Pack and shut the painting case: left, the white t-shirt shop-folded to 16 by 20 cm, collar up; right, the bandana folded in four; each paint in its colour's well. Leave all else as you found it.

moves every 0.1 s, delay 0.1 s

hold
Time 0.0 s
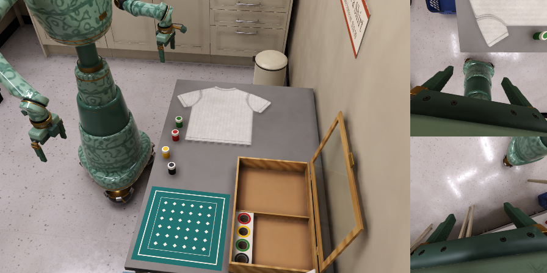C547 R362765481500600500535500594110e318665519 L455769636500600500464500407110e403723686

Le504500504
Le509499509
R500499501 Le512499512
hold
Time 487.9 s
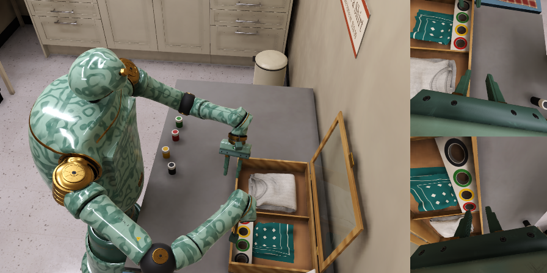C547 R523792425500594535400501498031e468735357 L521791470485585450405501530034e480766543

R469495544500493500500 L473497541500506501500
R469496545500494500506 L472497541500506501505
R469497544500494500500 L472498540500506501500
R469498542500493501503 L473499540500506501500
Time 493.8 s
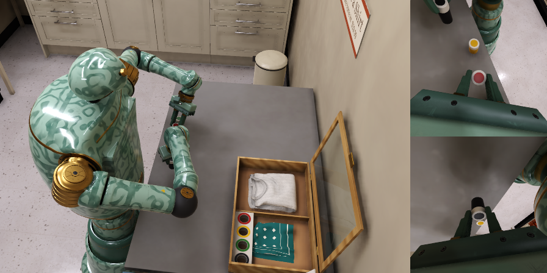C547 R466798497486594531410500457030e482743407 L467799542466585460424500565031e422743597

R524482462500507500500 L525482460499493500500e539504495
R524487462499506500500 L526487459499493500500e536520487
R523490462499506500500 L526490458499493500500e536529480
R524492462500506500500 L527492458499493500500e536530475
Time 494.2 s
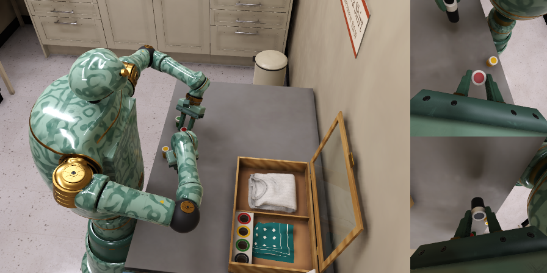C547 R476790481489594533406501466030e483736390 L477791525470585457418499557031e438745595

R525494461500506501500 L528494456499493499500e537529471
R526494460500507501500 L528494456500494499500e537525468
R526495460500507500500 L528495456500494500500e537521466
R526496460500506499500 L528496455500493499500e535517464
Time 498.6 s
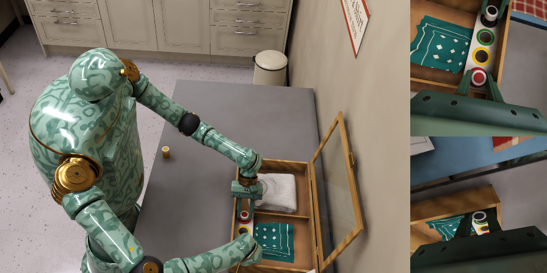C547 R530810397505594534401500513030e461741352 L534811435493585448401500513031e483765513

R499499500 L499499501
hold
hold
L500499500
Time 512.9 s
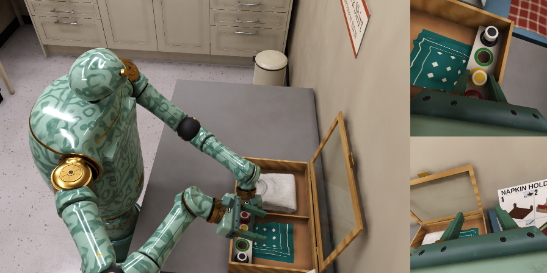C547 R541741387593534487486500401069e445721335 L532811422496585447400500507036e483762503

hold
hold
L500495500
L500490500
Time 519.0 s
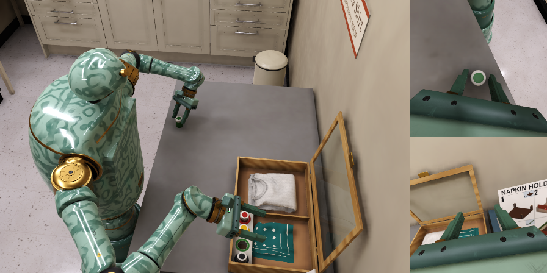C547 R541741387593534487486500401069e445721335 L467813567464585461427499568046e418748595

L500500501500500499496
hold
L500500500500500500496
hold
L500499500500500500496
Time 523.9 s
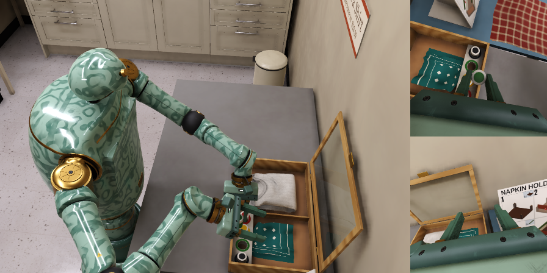C547 R541742386593534487486500401069e445721335 L526788417495585448400500510031e488756504

L508518484
L506524489
L503525496
L501521500
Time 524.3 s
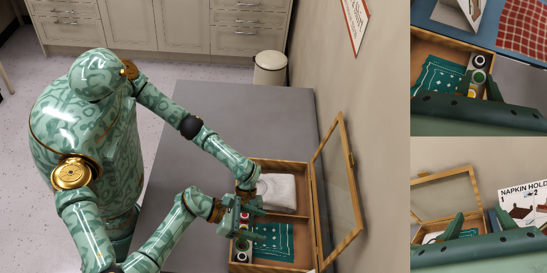C547 R541741386593534487486500401069e445721335 L530794408496585448400500507031e486752494

L500516501
L500511502
L500506502
hold
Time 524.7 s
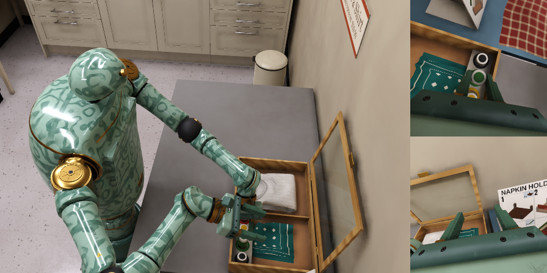C547 R541741387593534487486500401069e445721335 L530802408496585447400500507031e485754492

hold
hold
L499501500
L499504500
L499505500
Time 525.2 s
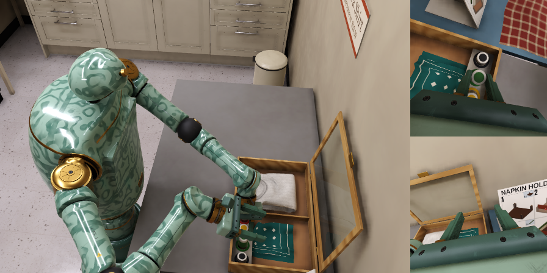C547 R541741386593534487486500401069e445721335 L530802409496585447400500506031e485754493

L499505500
L500505500
L500505501
L500505501
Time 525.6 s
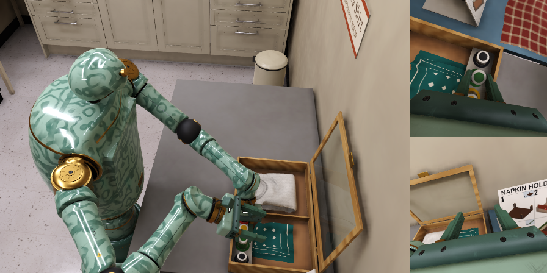C547 R541741387593534487486500401069e445721335 L530805408496585447400500506031e484754492

L499505500
L499505500
L500505500
L500505500
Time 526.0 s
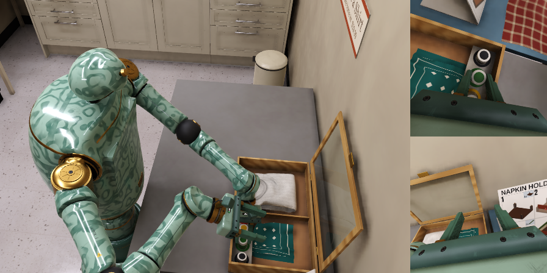C547 R541741386593534487486500401069e445721335 L530808409496585447400500506031e484755491

L499505500
L499505501
L500505500
L500505500
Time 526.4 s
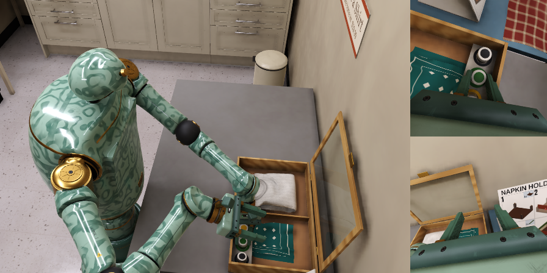C547 R541741387593534487486500401069e445721335 L530810409496585447400500507031e483755491

L500504501
L500499500
hold
hold
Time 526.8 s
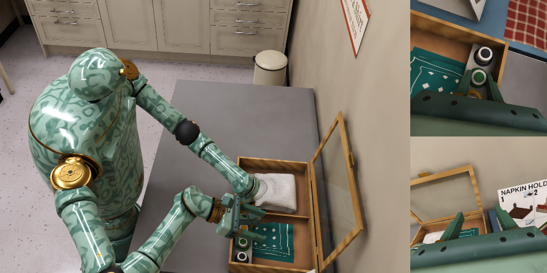C547 R540741387593534487486500401069e445721335 L530811408496585447400500506031e483754490

L499499501
hold
hold
L500500500500500500510
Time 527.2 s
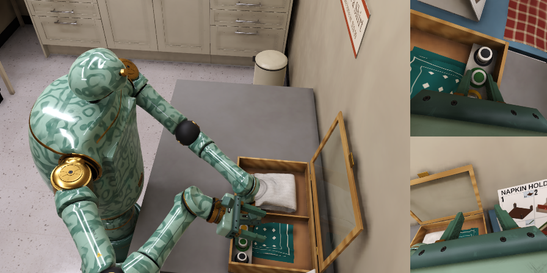C547 R541741387593534487486500401069e445721335 L530810408496585447400500506031e483755490

L500500501500500500505
hold
hold
hold
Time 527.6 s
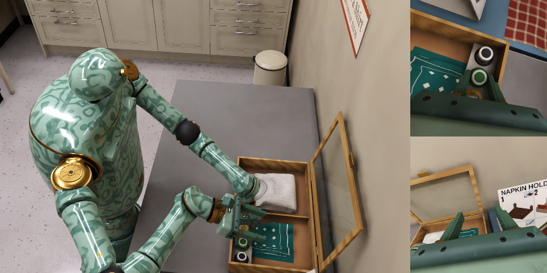C547 R541741386593534487486500401069e445721335 L530811409496585447400500506036e483755490

hold
L500494500
L500488500
L500481501
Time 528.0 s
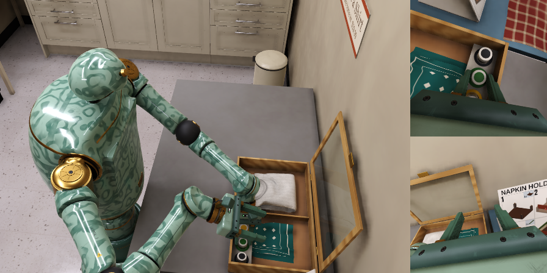C547 R541741386593534487486500401069e445721335 L530809408496585447400500506036e483755490

L499476502
L497469507
L495466514500500500503
L491472521500501500500
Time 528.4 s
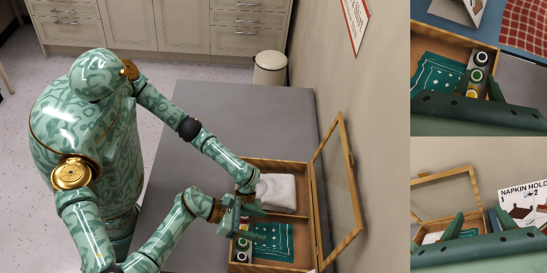C547 R541741386593534487486500401069e445721335 L529798411497585447400500506036e485755495

L489482528500502500500
L487489535500503500500
L486491541
L485492546500503501500
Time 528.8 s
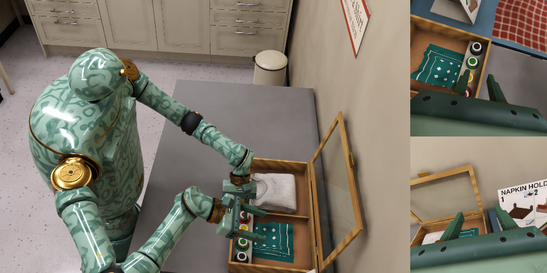C547 R541742386593534487486500401069e445721335 L525790424496585447400501509039e486760508

L484494549500503501503
L484495552500503501500
L484496553500503501500
L485496553500504501500
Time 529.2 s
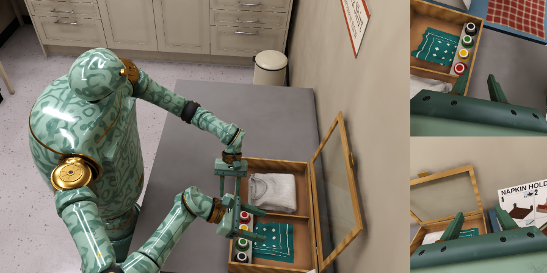C547 R541741387593534487487500401069e445721335 L518787445494585447401501512042e485765529

L485495552
L486495551501503501500
L488495549501504500500e484495542
L489495548500504501500
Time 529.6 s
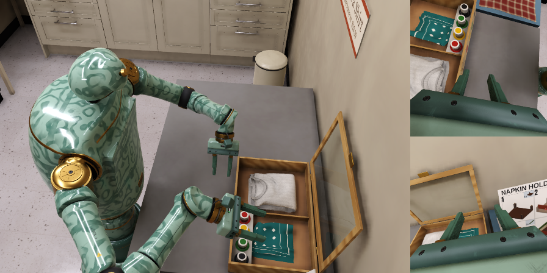C547 R541741387593534487486500401069e445721335 L513785468492585448401501516042e479764551

L490496548500503501503
L491495548500503500500
L491495548500503500500
L491495548500503501500e476485535
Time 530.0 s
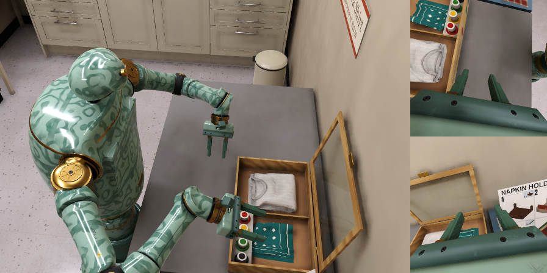C547 R541741387593534487486500401069e445721335 L508783489490585448402501521045e471760568

L491496548500503501500e475485531
L493496544500503501500
L494496540
L495497533500502500500
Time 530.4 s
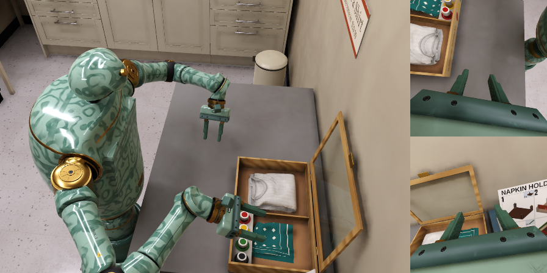C547 R541741387593534487486500401069e445721335 L505781508487585449403500524045e461753582

L496498527
L498498520
L499499514500501500500
L499500507
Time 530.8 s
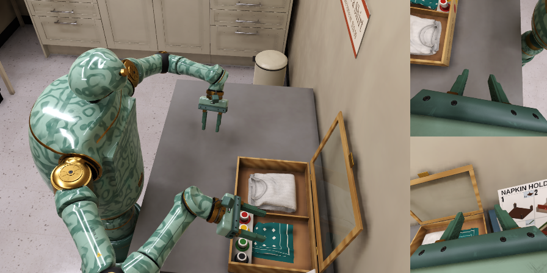C547 R541741387593534487486500401069e445721335 L504781519487585449403501526045e454746589

hold
L499499500
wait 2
B500500503
B500500507
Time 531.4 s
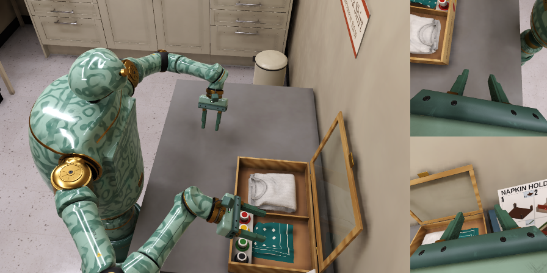C547 R541741387593534487486500401069e445721335 L503781520486585449404501527045e453745590

B500500511
B500500513
B500500513
B500500512
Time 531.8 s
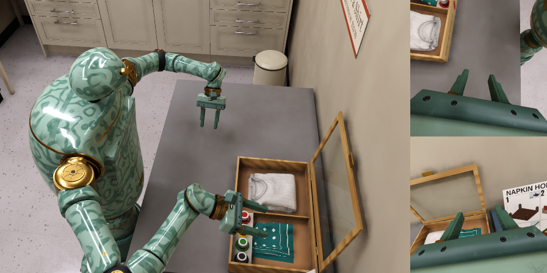C547 R543741391593534490489500401069e449721336 L502781523488585448403501524045e449745592

B500500510
hold
hold
hold
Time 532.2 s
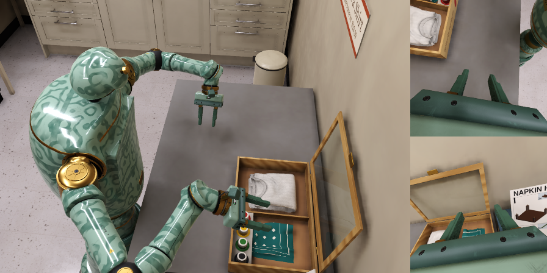C547 R545741395594534492492500400069e453721338 L500781526489585448402501521045e446745593

hold
hold
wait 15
B500501500
B500508500
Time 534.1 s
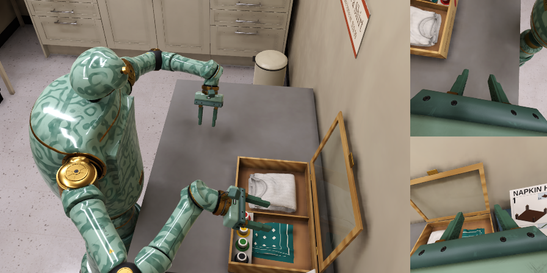C547 R545741395594534492492500400069e453721338 L500781526489585448402501521045e446745593

B501521500
B502533499
B502542499
B502546499
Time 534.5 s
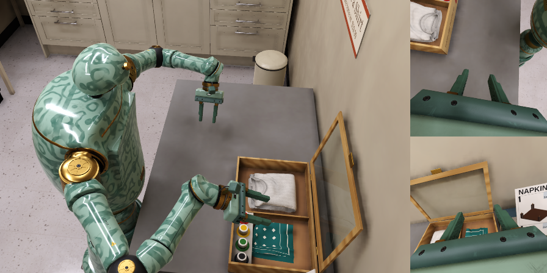C547 R546742402594534492492500400069e453721346 L501780533489585448402501521045e447745601

B502544499
B501538499
B501528500
B501515500
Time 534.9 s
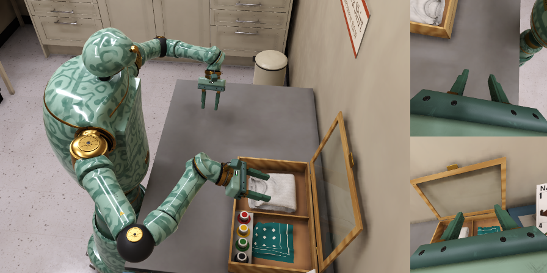C547 R548741421594534492492499400069e455721364 L504781552489585448402501522045e449745619

hold
hold
hold
hold
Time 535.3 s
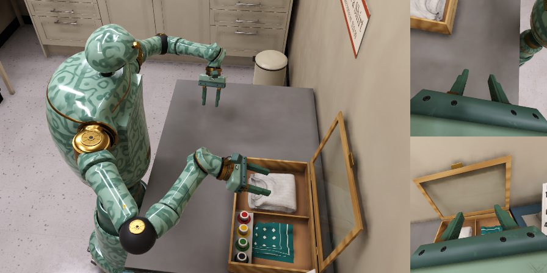C547 R548742424594534492492500400069e456721368 L504781556489585448402501522045e450745623

hold
hold
hold
hold
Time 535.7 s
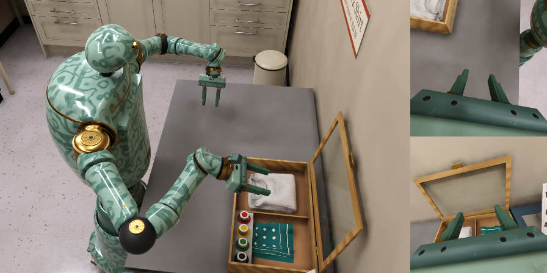C547 R548741424594534492492500400069e456721368 L504781556489585448402501522045e450745623

hold
R507497503500500499500
R516494505500501497500
R529490509499501494500
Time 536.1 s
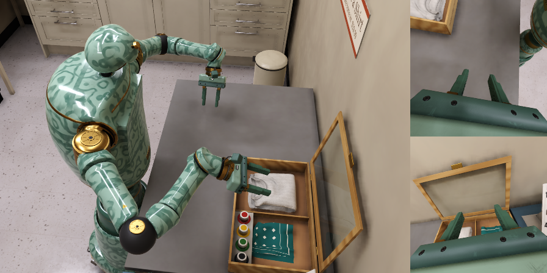C547 R549741425594534492492500400069e457721369 L504781556489585448402501522045e450745623

R538487513499501492500
R542486514499502492500
R544486513499502492500
R545486512499502491500
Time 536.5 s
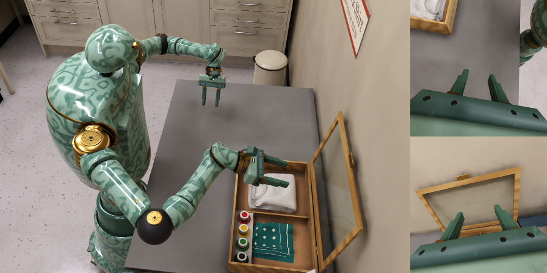C547 R564736430596525489489500401069e467723377 L504781556489585448402501522045e450745623

R545487512500502491500e525500529
R545487512499501490500e524500531
R545488511498500488500e522502532
R545492507499500489500
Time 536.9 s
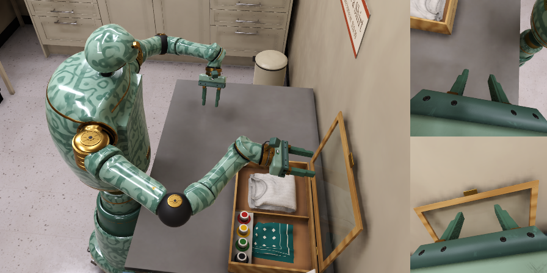C547 R584731435598512487487500401069e479723390 L504781556489585448402501522045e450745623

R543495503499500492500
R534497500
R522498498500499498500
R510498498
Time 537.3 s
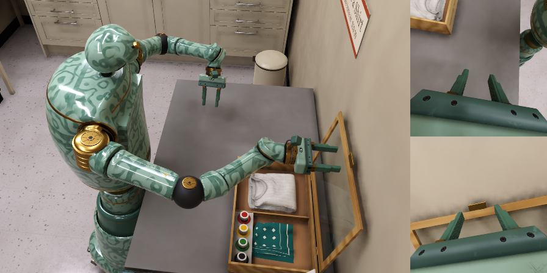C547 R602729437599501486486500401069e487724404 L504781556489585448402501522045e450745623

R503499499
hold
hold
R502500500
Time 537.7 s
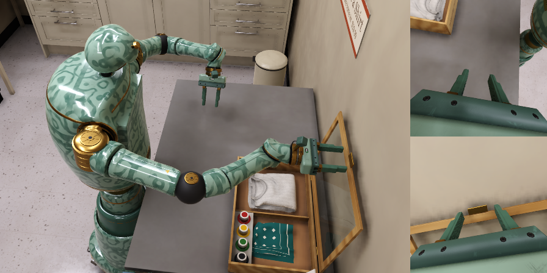C547 R605729437599500487487500401069e488724406 L504781556489585448402501522045e450745623

R505500500500501500497
R508499500
R510499500
R510500499
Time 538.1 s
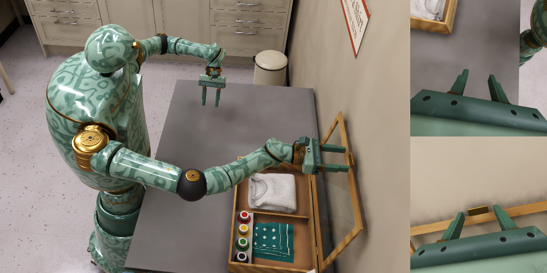C547 R608729437599500486486500401066e489724409 L504781556489585448402501522045e450745623

R509500499500500500496
R508499499
R506499499
hold
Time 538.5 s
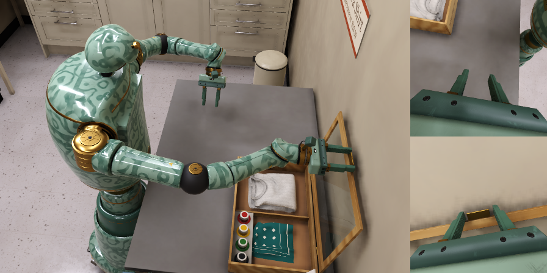C547 R612729436599500486486500401062e491723415 L504781556489585448402501522045e450745623

hold
hold
R500499499500500500493
hold
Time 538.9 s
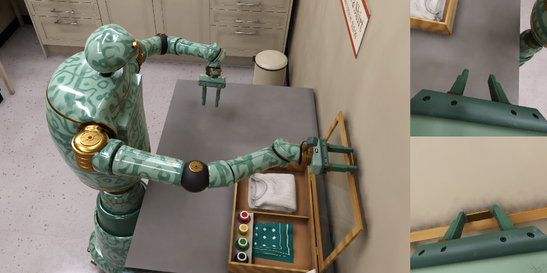C547 R613729436599500486486500401062e491723416 L504781556489585448402501522045e450745623

R500500500
R500500500500500500493
hold
R499499499500500500493
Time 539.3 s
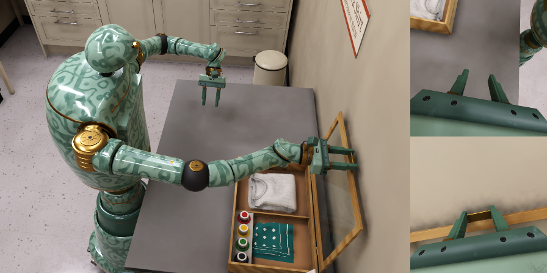C547 R613729437599500487487500401050e491723416 L504781556489585448402501522045e450745623

hold
hold
R495499499500500500504
R490498500
R484498501
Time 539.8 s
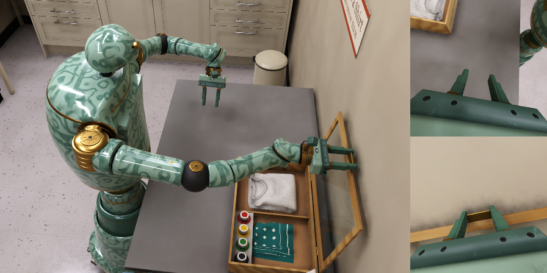C547 R612729437599500487487500401050e491723415 L504781556489585448402501522045e450745623

R478497502
R472498503
R467499503
R466501504e488501474
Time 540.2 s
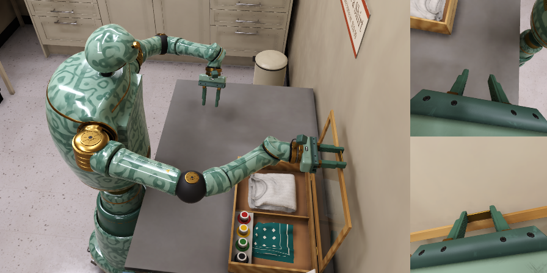C547 R604728438599500486486500401050e488724406 L504781556489585448402501522045e450745623

R466502504
R466504504
R466506504500499502500
R467507504
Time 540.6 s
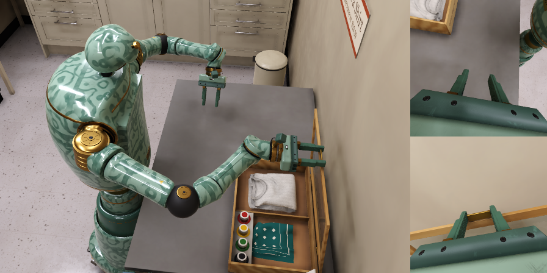C547 R589728440599499486486501401050e482726395 L504781556489585448402501522045e450745623

R467509504
R467510504
R468512504499500501500
R469513504
